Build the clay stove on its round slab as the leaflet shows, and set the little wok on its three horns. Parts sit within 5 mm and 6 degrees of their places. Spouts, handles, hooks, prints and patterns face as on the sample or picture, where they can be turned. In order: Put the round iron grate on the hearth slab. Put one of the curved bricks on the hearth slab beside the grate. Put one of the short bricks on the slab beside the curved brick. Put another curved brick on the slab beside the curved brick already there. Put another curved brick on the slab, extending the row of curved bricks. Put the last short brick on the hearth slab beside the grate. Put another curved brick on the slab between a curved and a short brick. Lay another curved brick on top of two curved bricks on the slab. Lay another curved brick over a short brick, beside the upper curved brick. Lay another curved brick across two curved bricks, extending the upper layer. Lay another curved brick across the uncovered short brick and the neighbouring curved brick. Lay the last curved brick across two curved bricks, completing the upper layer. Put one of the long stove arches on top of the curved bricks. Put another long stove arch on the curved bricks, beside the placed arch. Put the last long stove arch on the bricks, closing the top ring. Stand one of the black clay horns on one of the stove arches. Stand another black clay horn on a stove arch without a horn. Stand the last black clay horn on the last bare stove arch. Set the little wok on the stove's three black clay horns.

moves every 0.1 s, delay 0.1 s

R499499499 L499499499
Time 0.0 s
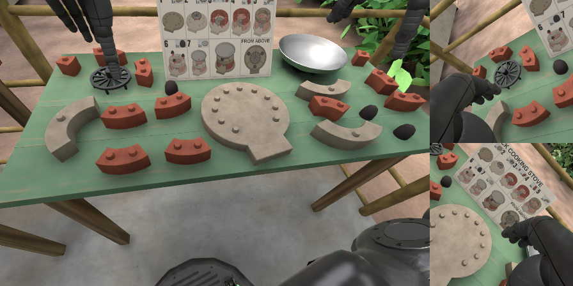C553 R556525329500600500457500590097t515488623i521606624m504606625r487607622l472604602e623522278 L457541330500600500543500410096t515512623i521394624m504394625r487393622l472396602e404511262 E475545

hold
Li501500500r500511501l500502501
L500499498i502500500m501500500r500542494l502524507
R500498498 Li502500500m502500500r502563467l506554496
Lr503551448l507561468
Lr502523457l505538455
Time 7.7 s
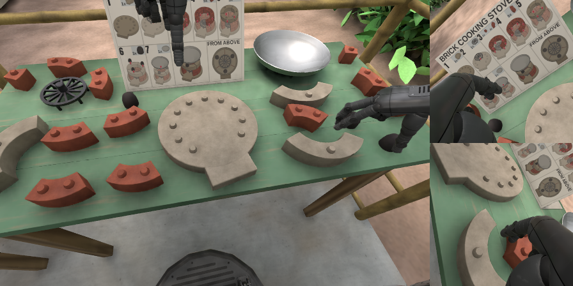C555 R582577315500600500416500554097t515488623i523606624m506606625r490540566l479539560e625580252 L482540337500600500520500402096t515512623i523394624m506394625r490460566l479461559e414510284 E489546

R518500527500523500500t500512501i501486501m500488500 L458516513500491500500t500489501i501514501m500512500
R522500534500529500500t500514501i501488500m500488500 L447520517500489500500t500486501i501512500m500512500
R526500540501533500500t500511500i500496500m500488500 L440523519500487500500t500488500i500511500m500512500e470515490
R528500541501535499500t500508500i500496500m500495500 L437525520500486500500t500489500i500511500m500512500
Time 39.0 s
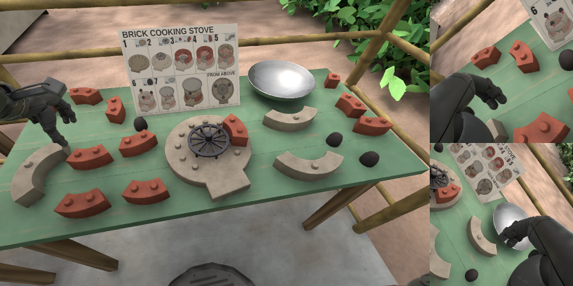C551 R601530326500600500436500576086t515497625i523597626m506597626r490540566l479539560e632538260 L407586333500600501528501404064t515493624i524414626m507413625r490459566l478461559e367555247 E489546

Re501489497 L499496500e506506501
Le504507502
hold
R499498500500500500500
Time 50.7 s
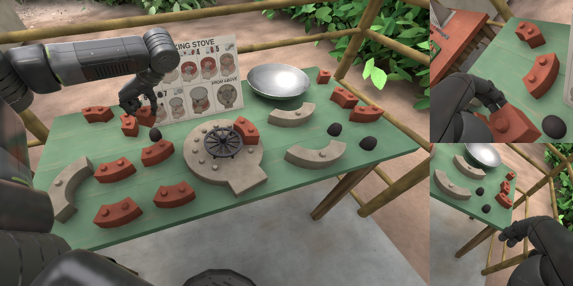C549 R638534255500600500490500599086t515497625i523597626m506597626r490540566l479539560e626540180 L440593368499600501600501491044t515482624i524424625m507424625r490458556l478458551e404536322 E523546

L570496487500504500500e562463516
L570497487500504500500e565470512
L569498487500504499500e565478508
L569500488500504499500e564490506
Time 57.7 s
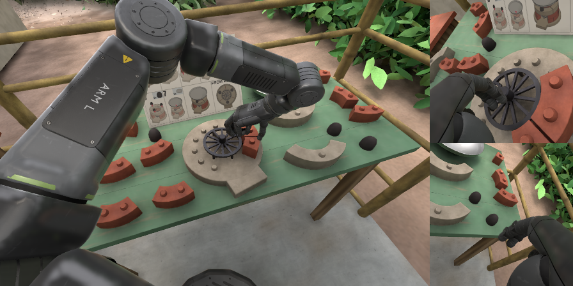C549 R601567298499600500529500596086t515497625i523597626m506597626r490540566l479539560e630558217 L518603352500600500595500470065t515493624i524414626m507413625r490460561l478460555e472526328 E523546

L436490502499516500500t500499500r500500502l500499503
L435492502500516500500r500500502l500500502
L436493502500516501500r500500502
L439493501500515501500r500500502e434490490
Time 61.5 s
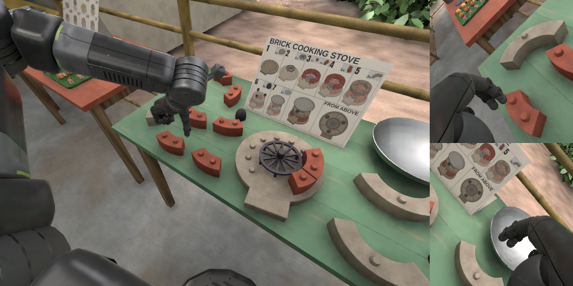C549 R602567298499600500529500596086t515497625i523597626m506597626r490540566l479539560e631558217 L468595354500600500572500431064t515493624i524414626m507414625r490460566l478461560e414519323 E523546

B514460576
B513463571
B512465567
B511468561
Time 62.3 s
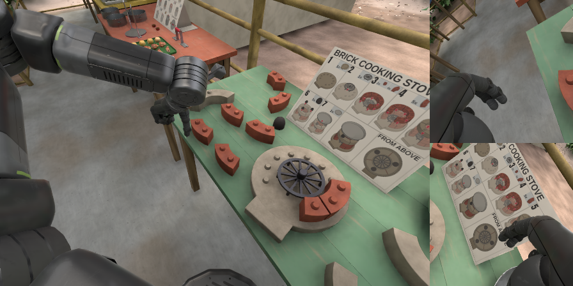C549 R602567298499600500529500596086t515497625i523597626m506597626r490540566l479539560e631558217 L468595354500600500572500431064t515493624i524414626m507414625r490460566l478461560e414519323 E523546

B504486526
B503490518
B501495510
hold
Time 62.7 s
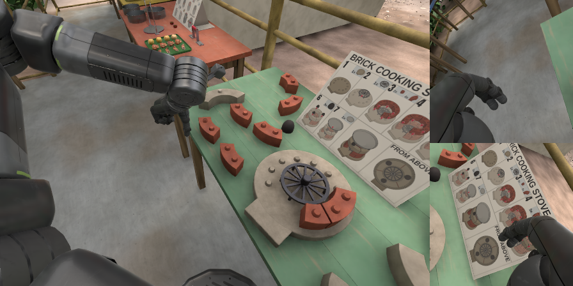C549 R601567298499600500529500596086t515497625i523597626m506597626r490540566l479539560e631558217 L468595354499600500572500431064t515493624i524414626m507414625r490460566l478461560e414519322 E523546

hold
hold
hold
hold
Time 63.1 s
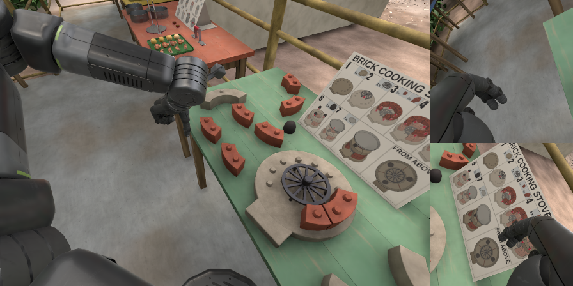C549 R602567298500600500529500596086t515497625i523597626m506597626r490540566l479539560e631558217 L468595354500600500572500431064t515493624i524414626m507414625r490460566l478461560e414519323 E523546

E499500
E485501
E458504
E422509
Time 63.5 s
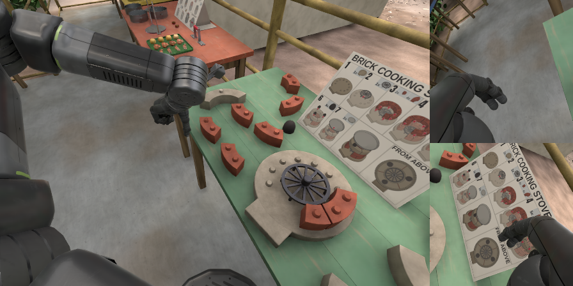C549 R601567299500600500528500596086t515497625i523597626m506597626r490540566l479539560e631558218 L467595353500600500573500432064t515493624i524414626m507414625r490460566l478461560e413519322 E522546

E390513
E369515
E363515
E373514
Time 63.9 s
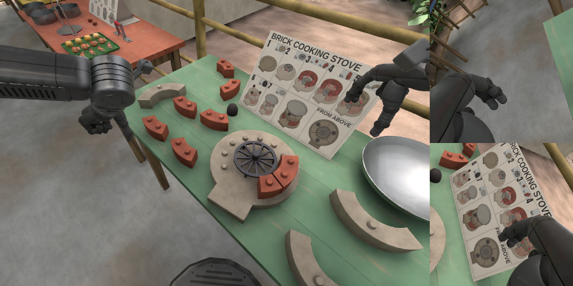C552 R568566333500600500491500600086t515497625i523597626m506597626r490540566l479539560e626557269 L423594334500600500593500463064t515493624i524414626m507414625r490460566l478461560e385518285 E501548

E399511
E436507
hold
hold
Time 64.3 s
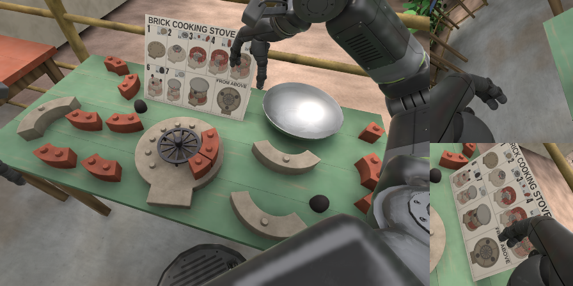C554 R519565354500600500450500586086t515497625i523597626m506597626r490540566l479539560e598556320 L387594294500600500600500506064t515493624i524414626m507414625r490460566l478461560e373518233 E476551

hold
hold
hold
hold
R512503496500497500500t500501500i500499500m500498500 L499501505500494500500
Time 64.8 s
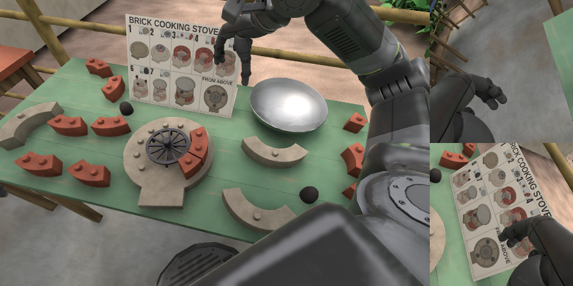C555 R510565355500600500443500582086t515497625i523597626m506597626r490540566l479539560e592556327 L383594286500600500599500513064t515493624i524414626m507414625r490460566l478461560e373518224 E471552

R525508492500494500500t500507500i500494500m500493500 L497503511500487500500
R541515488500490500500t500510500i500490500m500490500 L496505519500478500500
R550518486500487500500t500503500i501500500m500499500 L496506523501473500500
R555519485500485500500i500502500m500499500 L495507525500471500500
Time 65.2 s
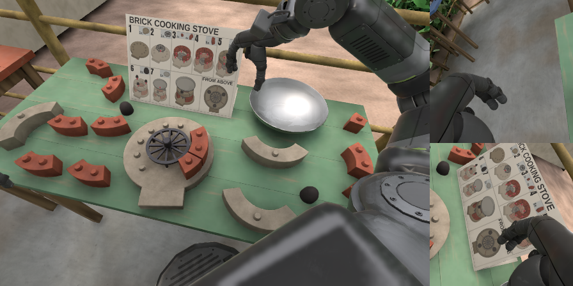C555 R520570352500600500436500577071t515504625i523590626m506589626r490540566l479539560e603554319 L381595291500600499595500533064t515493624i524414626m507414625r490460566l478461560e375518231 E471552

R554518484500485500500t500503500i500498500m500497500e547437418 L494507525500471500500e515509538
R555518484500486500500t500503500i500498500e530444422 L493507526500470500500e517511538
R558520483500485501500i500498500e519461428 L492509528501467500500e518515539
R563522483500484501500t500502500i500498500e512475435 L492511530501466500500
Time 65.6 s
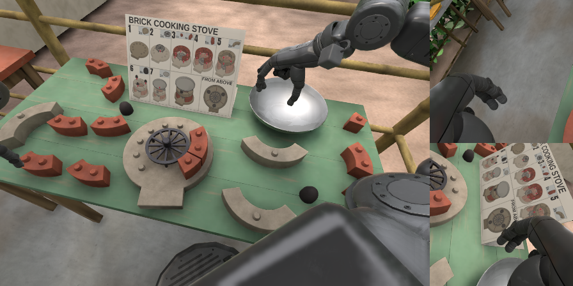C555 R538576347501600500424501564069t515506625i523590626m506587626r490540566l479539560e621533289 L379598300500600499578500563064t515493624i524414626m507414625r490460566l478461560e380522246 E471552

R565523483500484500500e509492446 L492511531501465501500
R566524483500483500500e507505456 L493513530500467501500
R563523482500482500500t500499500i500502500e506514465 L493513527500470500500
R563524482500482500500t500511500i500496500m500494499r500500498l500500498e504516472 L493516521501476500500
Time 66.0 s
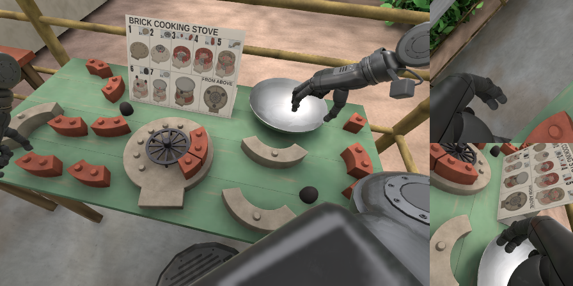C555 R563585341500600500412500548066t515507625i523588626m506586626r490540566l479539560e626528267 L377602312500600500542500591064t515493624i524414626m507414625r490460566l478461560e388531261 E471552

R563523481500482499500t500500499i500501500m500500499r499500500l501500500e503516478 L494517515501482500500
R563523482500483499500t500499500i500498500m500501500e502513485 L496514508501489501500
R563523482500483499500i500499499r500500501l500500501e501510493 L498507504
R560524483500484499500 L498502501
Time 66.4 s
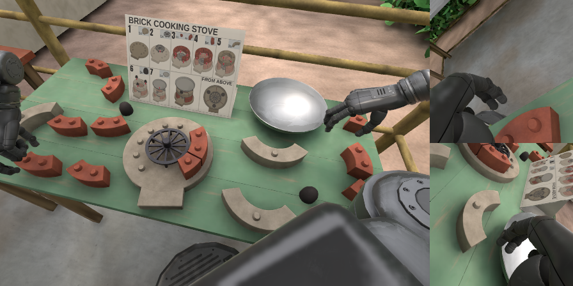C555 R591596334499600500403499524063t515509624i523588626m506586625r490540566l479539560e627534257 L375609318500600500516500599064t515493624i524414626m507414625r490460566l478461560e397542271 E471552

R553525485500485499500t500499500
R541524489500488499500
R526523493500492498500
R513517496500495498500
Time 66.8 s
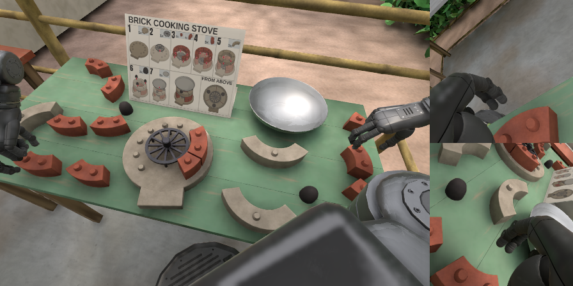C555 R610606329499600500400499507064t515507625i523586625m506586625r490540566l479539560e627537257 L375609318500600500516500599064t515493624i524414626m507414625r490460566l478461560e397543271 E471552

R504509498500498499500
R501502499
hold
hold
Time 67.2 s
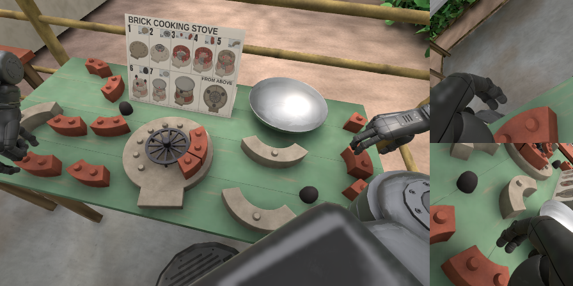C555 R612609328500600500400500504064t515507625i523586625m506586625r490540566l479539560e627538258 L375609318500600500516500599064t515493624i524414626m507414625r490460566l478461560e397543271 E471552

hold
hold
hold
L499500501
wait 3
R499506500
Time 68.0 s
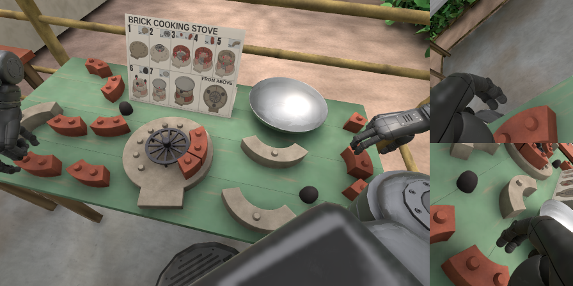C555 R612609328500600500400500504064t515507625i523586625m506586625r490540566l479539560e627538258 L375609319500600500516500599064t515493624i524414626m507414625r490460566l478461560e398543271 E471552

R499513500t500502500i500496501m500497500
R499519500t500504500i500494501m500495500
R499520500500501500500i500495500m500495500
R499517500t500504500i500496500m500495500
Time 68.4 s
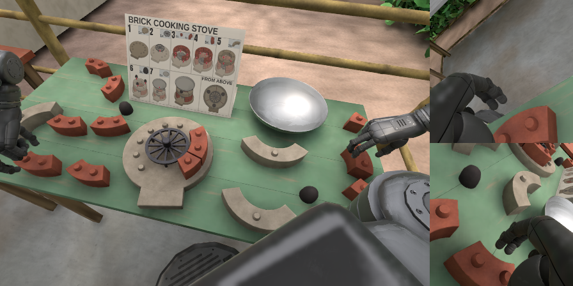C555 R612614328500600500400500504060t515509625i523583626m506584625r490540566l479539560e627539260 L375609319500600500516500599064t515493624i524414626m507414625r490460566l478461560e398543271 E471552

R499513499t500504500i500495500m500495500
R499506499500500499500t500504500i500495500m500495500
R499502499t500504500i500494500m500495500
Rt500499500i500494500m500495500
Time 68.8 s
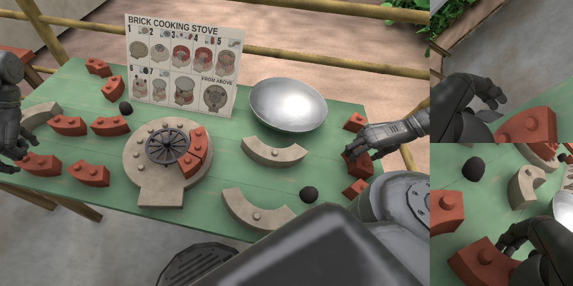C555 R612619328500600500400500505049t515513625i523576626m506577625r490540566l479539560e627541261 L375609319500600500516500599064t515493624i524414626m507414625r490460566l478461560e398543271 E471552

Rt500511499i500495499m500495499r500500499l500500499
Rt502525495i499490498m500491497r500500497l501500497
Rt503536490i499486496m500487495
Rt503534491r500500497l501501497
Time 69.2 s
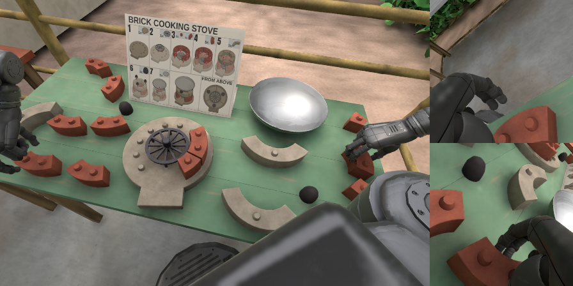C555 R612620328500600500400500505046t515514625i523574625m506575625r490540565l479539559e627541261 L375609319500600500516500599064t515493624i524414626m507414625r490460566l478461560e398543271 E471552

Rt503534491i499482496m499483495r500500497l501500497
Ri498481496r500500497l501500498
R500496500r500500497l500500498
R500485500
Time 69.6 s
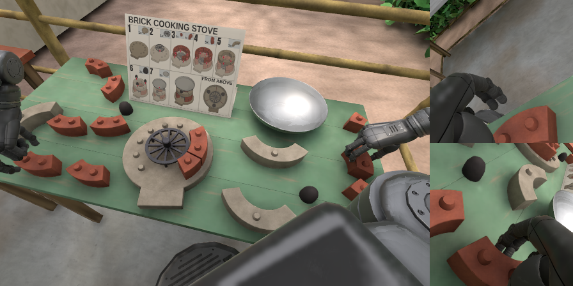C555 R612620328500600500400500505044t515516624i524574625m507575625r490540561l479539555e627541261 L375609319500600500516500599064t515493624i524414626m507414625r490460566l478461560e398543271 E471552

R499471500r500501497l500500498
R492453500500498500500
R483443502500496500500l500501498
R464448506500492500500r499501498
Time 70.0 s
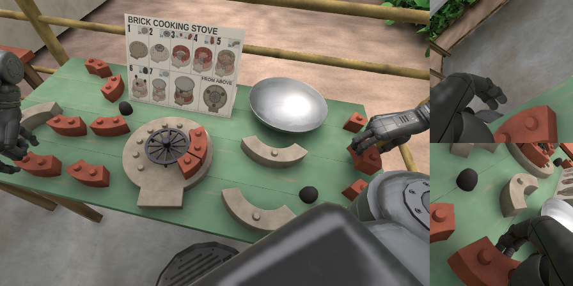C555 R611608328500600500400500503044t516516624i523574626m506575625r491541558l479539553e627538259 L374609319500600500516500599064t515493624i524414626m507414625r490460566l478461560e397543271 E471552

R447463510500488500500
R434478513499485501500
R431487514499484501500r500502499l500501499
R430491514500484500500
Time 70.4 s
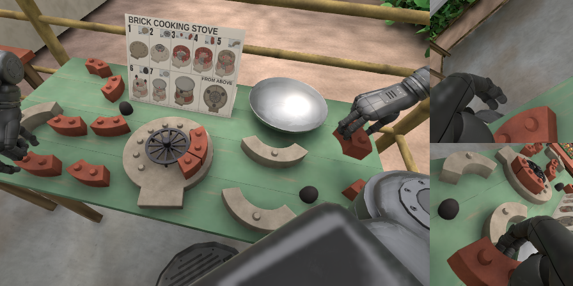C555 R594595332501600500400501490044t516516624i523574626m506574625r490542556l478540552e627536263 L374609319500600500516500599064t515493624i524414626m507414625r490460566l478461560e398543272 E471552

R430492513500484500500
R430491513500484501500
R429491513500484501500
R430491513501484500500
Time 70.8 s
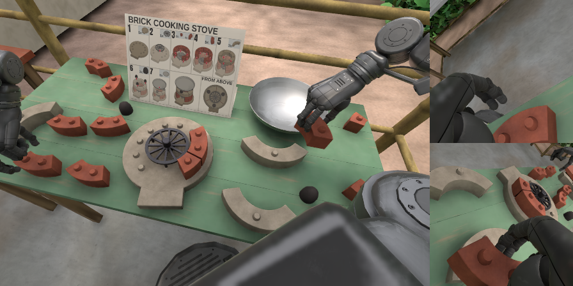C555 R564592338500600499406500466044t516516624i523574626m506574625r490543556l478541551e624539281 L375609319500600500516500599064t515493624i524414626m507414625r490460566l478461560e398543271 E471552

R430491512501484500500
R430491512500484501500
R431491512500484501500
R430491513500484501500e449512560
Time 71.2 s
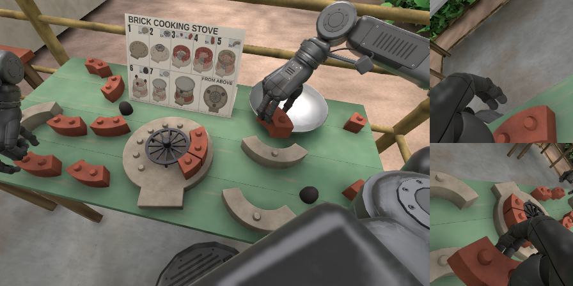C555 R537590343500600499415500447044t516516624i523574626m506574625r490543556l478541551e614546305 L375609319500600500516500599064t515493624i524414626m507414625r490460566l478461560e398543271 E471552

R430492513501484500500
R429494512501484500500
R430497511501484500500
R430498512500484501500t502534491
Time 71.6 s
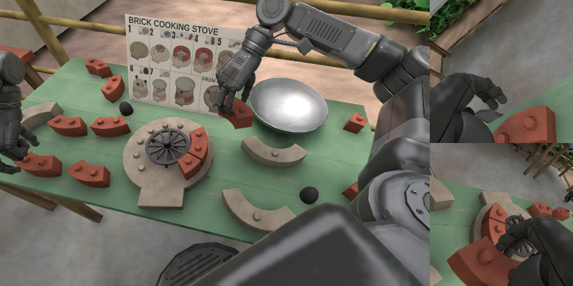C555 R514588347501600500427500432044t516516624i523574626m506574625r490543556l478541551e593550327 L375610319500600500516500599064t515493624i524414626m507414625r490460566l478461560e398543271 E471552

R432500512500484501500e426502531
R438506510500486500500e430501522
R448511508501488500500e439502514
R465516505501492500500e457506507
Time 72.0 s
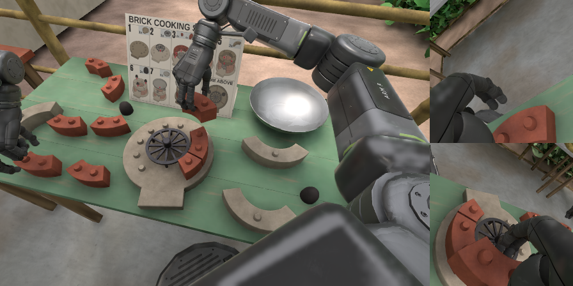C555 R486590353501600499444500417044t515516624i523574626m506574625r490543556l478541551e565552339 L375610318500600500516500599064t515493624i524414626m507414625r490460566l478461560e398543271 E471552

R481518503501495501500e476507503
R493512501
hold
hold
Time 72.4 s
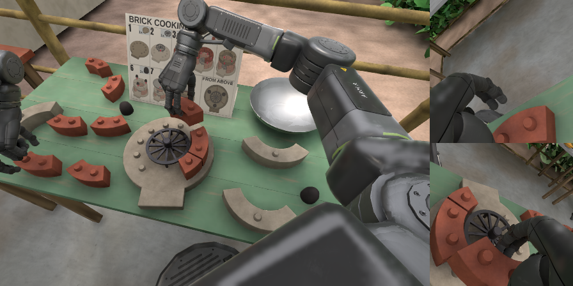C555 R478596354500600499450500414044t515516624i523574626m506574625r490543556l478541551e554554341 L375609318500600500516500599064t515493624i524414626m507414625r490460566l478461560e398542270 E471552

hold
hold
R499507499500499499500
R499516499500498499500
R499525498
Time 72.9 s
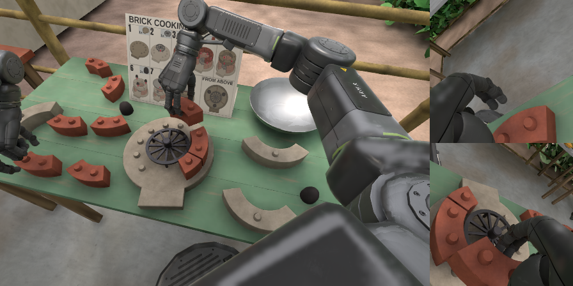C555 R478597354500600500450500413044t515516624i523574626m506574625r490543556l478541551e554554341 L375609318500600500516500599064t515493624i524414626m507414625r490460566l478461560e398543271 E471552

R500526497
R501524496
R501520496
R500514498
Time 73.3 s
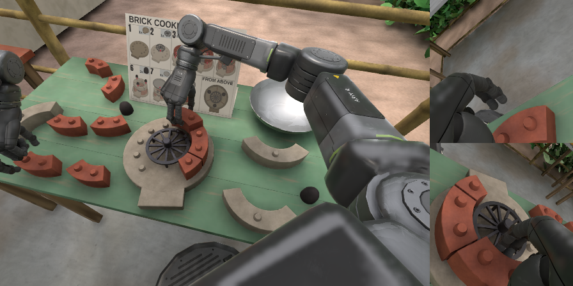C555 R478607354501600499451500413044t515516624i523574626m506575625r490543556l478541551e553559340 L375609318500600500516500599064t515493624i524414626m507414625r490460566l478461560e398543271 E471552

R500509498
R500504499
hold
hold
